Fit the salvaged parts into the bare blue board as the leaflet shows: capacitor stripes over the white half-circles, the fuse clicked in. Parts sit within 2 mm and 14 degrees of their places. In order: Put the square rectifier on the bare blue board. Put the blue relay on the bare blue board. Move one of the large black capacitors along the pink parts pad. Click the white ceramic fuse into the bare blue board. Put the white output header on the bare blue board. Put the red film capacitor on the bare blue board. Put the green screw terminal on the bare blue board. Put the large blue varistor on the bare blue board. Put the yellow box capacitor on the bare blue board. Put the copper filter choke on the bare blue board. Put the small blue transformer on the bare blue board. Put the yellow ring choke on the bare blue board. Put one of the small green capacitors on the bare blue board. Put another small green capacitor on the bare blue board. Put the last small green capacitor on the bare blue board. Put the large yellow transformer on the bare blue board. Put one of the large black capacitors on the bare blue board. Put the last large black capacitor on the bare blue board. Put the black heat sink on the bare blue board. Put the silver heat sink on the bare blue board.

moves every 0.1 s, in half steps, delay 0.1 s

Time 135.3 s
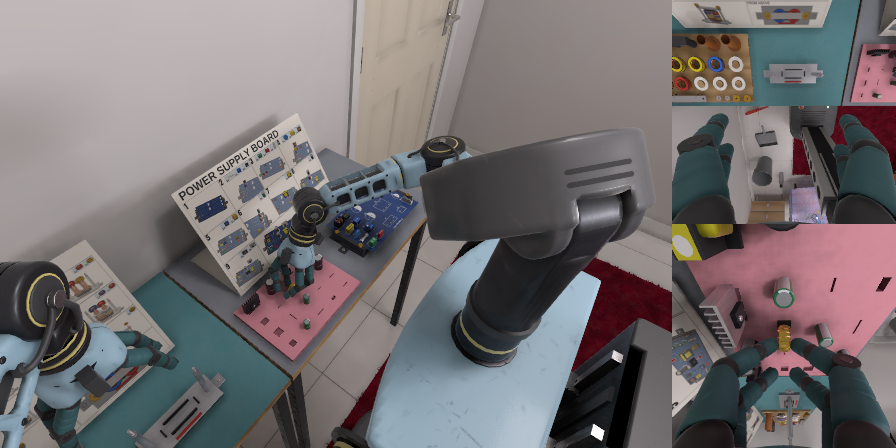C547 R475689375475591466580500440011t519487632i519514631m481513631r481487631e561624412 L433623291500600500561500579112t519566631i519434631m481434631r481566631e444593219

Rt500506497i500490496m500492496r500508496
Rt500509495i500485493m500487494r500513494
R501500499m500489495r500510495
R501496499t500509496i500484493m500491496r500509496
R501490499
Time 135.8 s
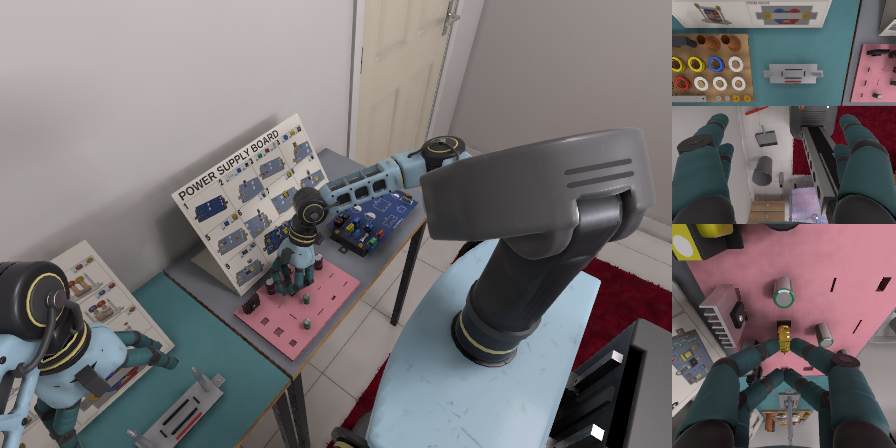C547 R475689375475591466580500440008t519489630i519513631m481506629r481494629e561624412 L433623291500600500561500579112t519566631i519434631m481434631r481566631e444593219

R503484500
R503480500
hold
R501492499
hold
